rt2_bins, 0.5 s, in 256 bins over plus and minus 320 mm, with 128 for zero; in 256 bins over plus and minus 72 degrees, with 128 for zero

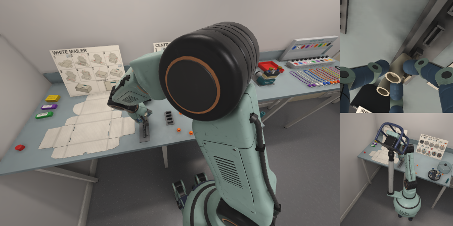R 453 217 947, 31 -24 -92, 21 96 -18, 22, tips 0 -19 147, 16 9 147, -18 10 147. Base. Head -17 53. Camera 45 188 1477, 57 -18 -80, -29 -96 0

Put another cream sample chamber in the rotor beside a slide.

0 128 128 134 128 128 128 252 128 131 127 125 126 126 132 125 126 128 128 128 128 128
